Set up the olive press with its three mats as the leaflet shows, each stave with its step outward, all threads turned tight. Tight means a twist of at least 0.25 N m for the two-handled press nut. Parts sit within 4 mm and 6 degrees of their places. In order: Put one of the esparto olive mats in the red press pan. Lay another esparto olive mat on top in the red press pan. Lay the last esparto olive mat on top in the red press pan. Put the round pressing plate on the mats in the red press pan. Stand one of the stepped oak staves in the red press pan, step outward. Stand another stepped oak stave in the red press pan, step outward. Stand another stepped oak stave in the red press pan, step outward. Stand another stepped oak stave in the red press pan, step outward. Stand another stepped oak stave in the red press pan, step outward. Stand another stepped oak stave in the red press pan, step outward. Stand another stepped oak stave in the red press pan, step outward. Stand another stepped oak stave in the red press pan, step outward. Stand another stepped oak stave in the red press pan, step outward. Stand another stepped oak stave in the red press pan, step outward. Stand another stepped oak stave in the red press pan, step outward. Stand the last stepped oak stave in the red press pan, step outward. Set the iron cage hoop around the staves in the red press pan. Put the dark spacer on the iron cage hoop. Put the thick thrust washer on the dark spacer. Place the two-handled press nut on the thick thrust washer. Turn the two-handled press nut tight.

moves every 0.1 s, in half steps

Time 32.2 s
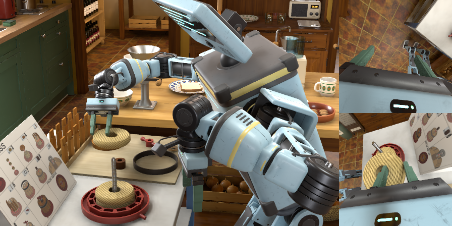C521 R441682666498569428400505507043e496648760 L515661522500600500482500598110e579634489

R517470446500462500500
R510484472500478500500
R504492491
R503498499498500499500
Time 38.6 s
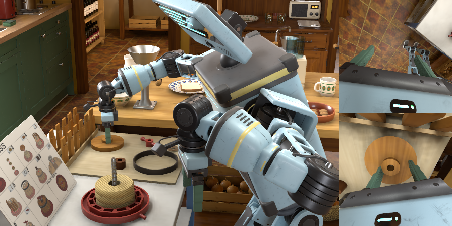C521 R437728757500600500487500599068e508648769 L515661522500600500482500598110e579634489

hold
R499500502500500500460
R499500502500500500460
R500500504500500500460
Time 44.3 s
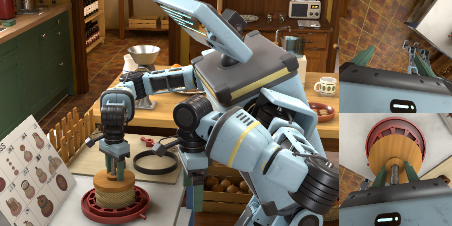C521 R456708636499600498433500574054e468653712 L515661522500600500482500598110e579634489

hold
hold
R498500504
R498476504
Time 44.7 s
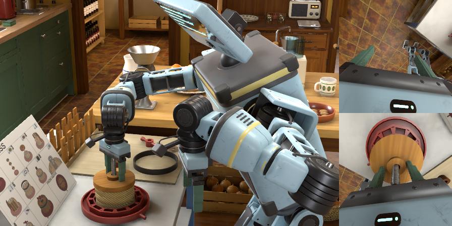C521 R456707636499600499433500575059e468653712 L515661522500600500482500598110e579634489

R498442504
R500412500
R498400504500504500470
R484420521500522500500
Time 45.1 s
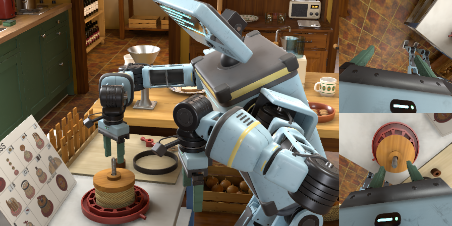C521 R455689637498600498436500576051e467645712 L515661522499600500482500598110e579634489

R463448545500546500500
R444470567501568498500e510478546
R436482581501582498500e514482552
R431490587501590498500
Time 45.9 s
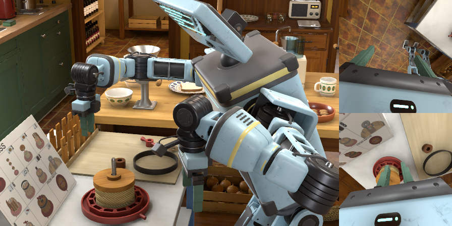C521 R428682670499600500548500588029e473640731 L515661522500600500482500598110e579634489

R428510588500590500500
R431516586500590500500
R431522586500590500500
R429524587500590500500
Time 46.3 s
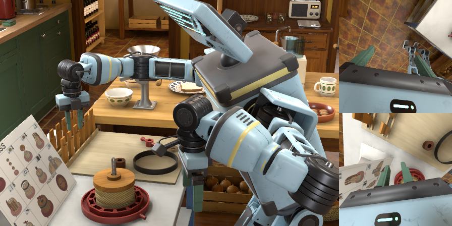C521 R414686689500600500592500538029e474641734 L515661522500600500482500598110e579634489

R430526585500588500500
R436524575500578500500
R448522562500566500500
R464530541499544502500
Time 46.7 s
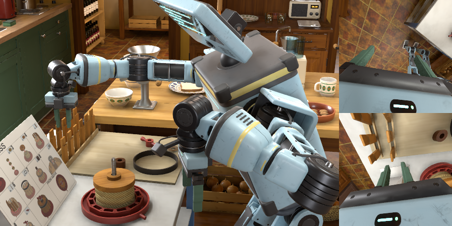C521 R401691704501600500599499484029e473642731 L515661522500600500482500598110e579634489

R482540521501522503500
R493530506502508501500
hold
hold
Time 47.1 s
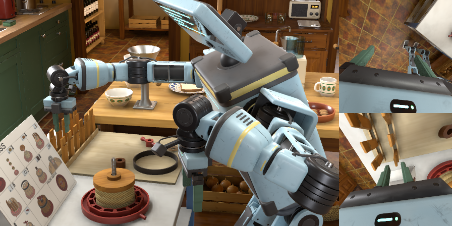C521 R400696706500600500598500478029e473644730 L515661522500600500482500598110e579634489

hold
R500518500
R500536500
R500546500
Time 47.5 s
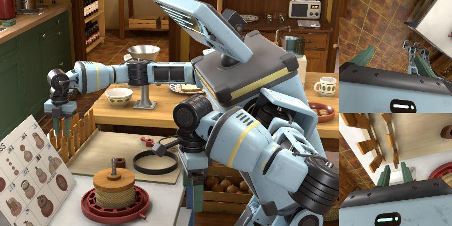C521 R400701706500600500598500479029e473646730 L515661522500600500482500598110e579634489

R500540500
R501536498
R501532498
R500518500
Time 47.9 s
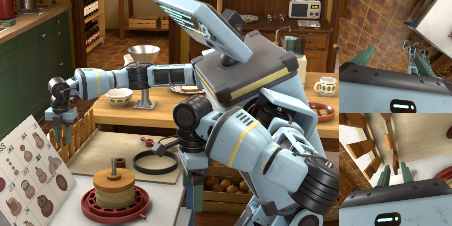C521 R400708705500600500598500479029e473649729 L515661522500600500482500598110e579634489

R500506500
hold
R500500500500500500470
hold
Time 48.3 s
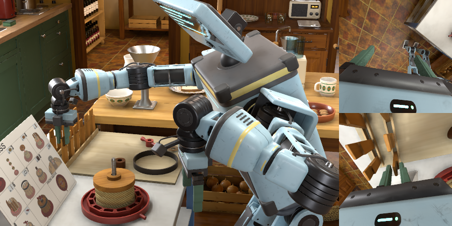C521 R400708706500600500598500479014e473650729 L515661522500600500482500598110e579634489

hold
hold
hold
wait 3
R500472500
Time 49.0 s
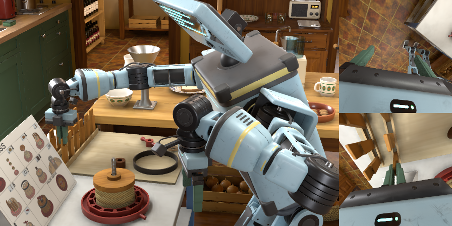C521 R400708706500600500598500479006e473650729 L515661522500600500482500598110e579634489

R501446498500496500500
R510440487500478500500
R522454470500458500500e504478515
R532466457500436500500e505480518
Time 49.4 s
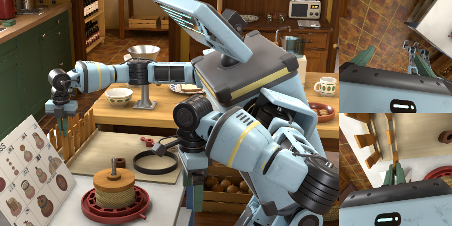C521 R402698703500600500600500494006e473645731 L515661522500600500482500598110e579634489

R539474447500420500500
R542480444500416500500
R543480442500414500500
R543478442500412500500
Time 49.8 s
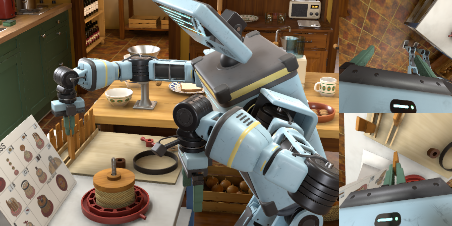C521 R411692691499600500585500553006e474643734 L515661522500600500482500598110e579634489

R543478442500412500500
R544480441501412498500
R541480442501412498500
R537478440500412500500
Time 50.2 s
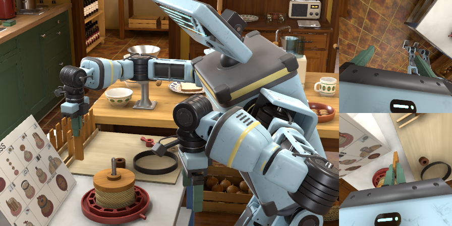C521 R420688678500600500534500594006e473641732 L515661522500600500482500598110e579634489

R534478438500414500500
R530480437500414500500
R527480433500412500500
R524478432500412500500
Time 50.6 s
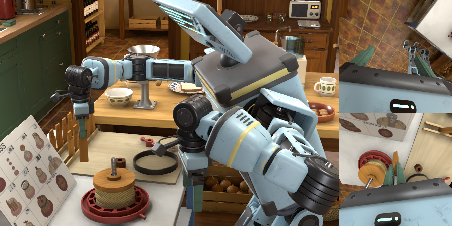C521 R426683665500600500470500595006e471640726 L515661522500600500482500598110e579634489

R519478432500412500500e484482456
R517480431500412500500
R515480432500414500500
R516478430500412500500
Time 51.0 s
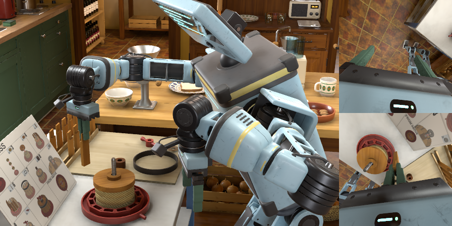C521 R430679650500600500418500557006e467637715 L515661522500600500482500598110e579634489

R516478430500412500500
R517480431499414502500
R516482435499418502500
R513484442500426500500
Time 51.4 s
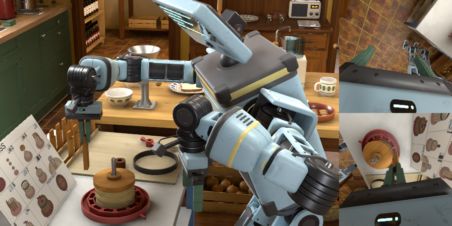C521 R434674635500600500400500497006e465634703 L515661522500600500482500598110e579634489

R509496454500440500500
R506532472500462500500
R503570488500484500500
R501590498
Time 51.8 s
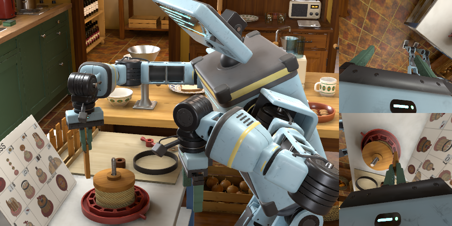C521 R435681628500600500405500467006e465637698 L515661522500600500482500598110e579634489

R502586501
R504572502
R505554502
R504532502
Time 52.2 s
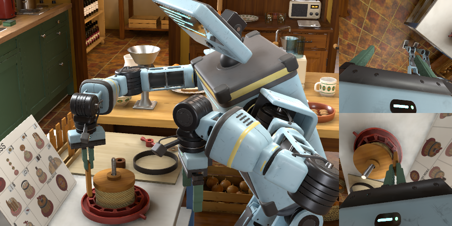C521 R436696628500600500405500467006e465645699 L515661522500600500482500598110e579634489

R501510503500498500500
hold
hold
R505510498
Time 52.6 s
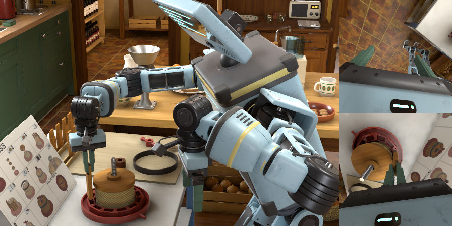C521 R436698629500600500406500467006e466646699 L515661522500600500482500598110e579634489

R507522499502500501500
R505528498
R503526499
R500530500
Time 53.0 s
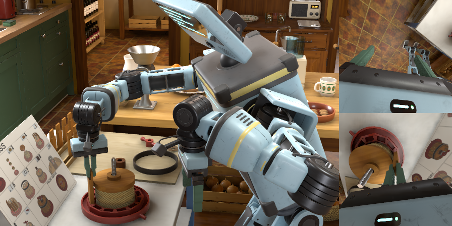C521 R437703628500600501406500467006e466648699 L515661522500600500482500598110e579634489

R500534500
R500522500
hold
hold
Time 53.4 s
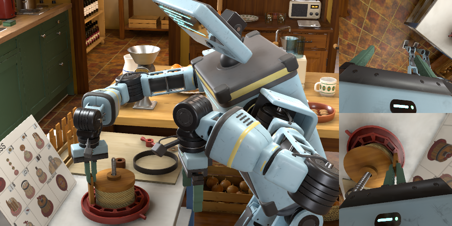C521 R437707628500600501406500466006e466650699 L515661522500600500482500598110e579634489

R500502500500500500513
hold
hold
hold
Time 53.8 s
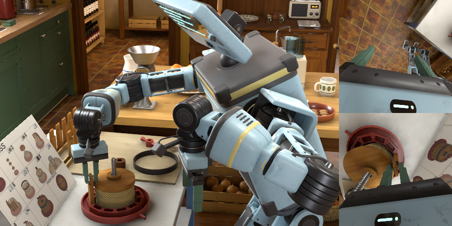C521 R437708628500600501406500466019e466650699 L515661522500600500482500598110e579634489

R500484500
R500458500
R496442509500510500510
R491446525500528500500
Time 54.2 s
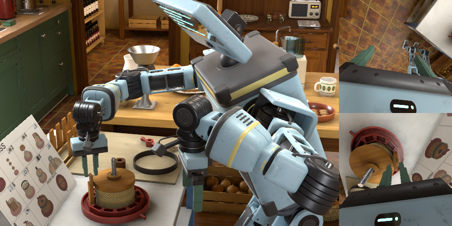C521 R437700629500600501405500469028e466647699 L515661522500600500482500598110e579634489

R485462544500548500500
R479480558498568499500
R474494569499580497500
R471498575501586498500
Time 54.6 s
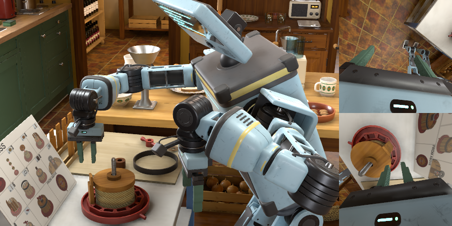C521 R433695641500600500401500515029e466645709 L515661522500600500482500598110e579634489

R471498575500588500500
R473498576500588500500e513494554
R473496576500586500500
R470494577500588500500
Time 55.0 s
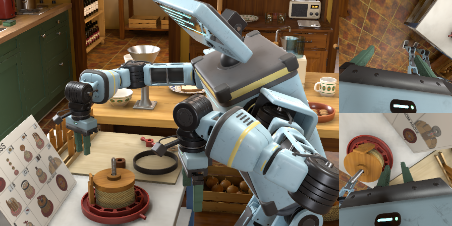C521 R427694657500600500430500572029e469644720 L515660522499600500482500598110e579633489

R471500575500588500500
R471498575500590500500
R471496575500588500500
R470496577500588500500
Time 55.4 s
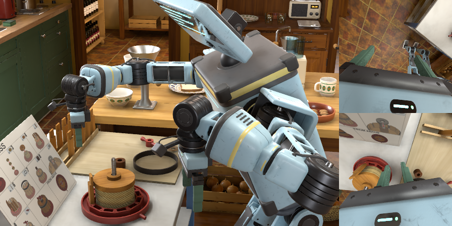C521 R421693673500600500489500599029e472645729 L515661522500600500482500598110e579634489

R470496577500588500500
R473496576500586500500
R473498576501588498500
R471498575501588498500
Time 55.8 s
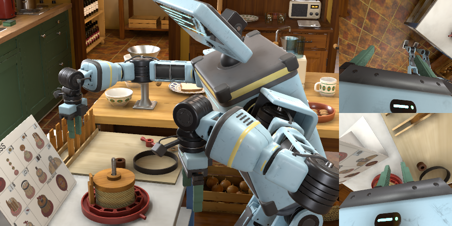C521 R415693690500600500552500585029e475644736 L515661522500600500482500598110e579634489

R471496575500586500500
R471496575500586500500
R471496575500586500500
R472496573500586500500
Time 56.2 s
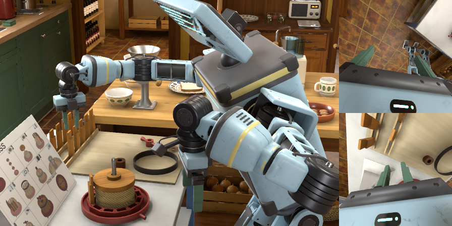C521 R409692706501600499593500537029e477644739 L515661522500600500482500598110e579634489

R474496569500580500500
R477498562502572501500
R483510547502554501500
R490528528500532500500
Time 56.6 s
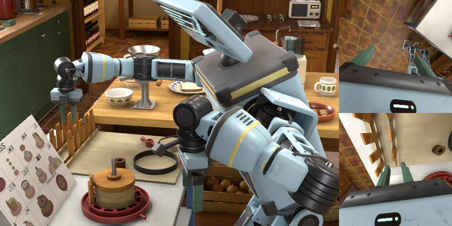C521 R404692719500600500599500485029e478644740 L515661522500600500482500598110e579634489

R495532511500514500500
R498516504
hold
hold
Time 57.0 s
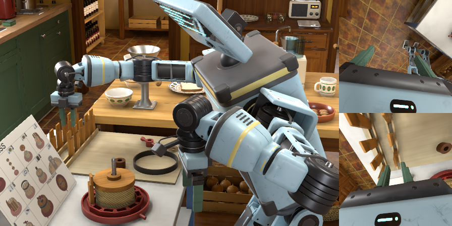C521 R403696721500600500598500479029e478645739 L515661522500600500482500598110e579634489

hold
R498518499
R498536499
R500544500
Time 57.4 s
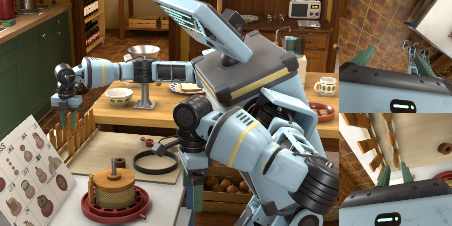C521 R403700720500600500598500479029e478647739 L515661522500600500482500598110e579634489

R499538502500502500500
R500534500e501508498
R500530500e500506500
R500518500
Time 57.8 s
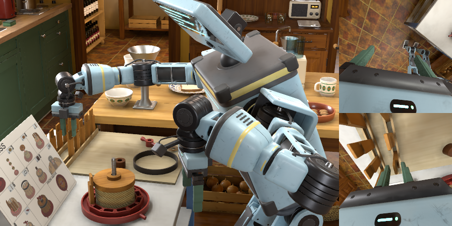C521 R403708720500600500598500478029e478649739 L515661522500600500482500598110e579634489

hold
hold
R500500500500500500470
hold
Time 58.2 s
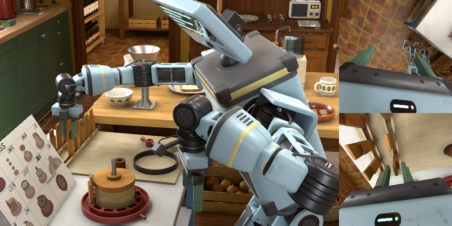C521 R403708721500600500598500478024e478650739 L515661522500600500482500598110e579634489

hold
hold
hold
hold
R500470500
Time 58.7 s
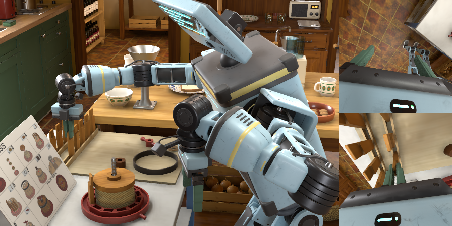C521 R403708721500600500598500478006e478650739 L515661522500600500482500598110e579634489

R502442496500496500500
R507436479499476502500
R516454459500454500500
R525466439500432500500
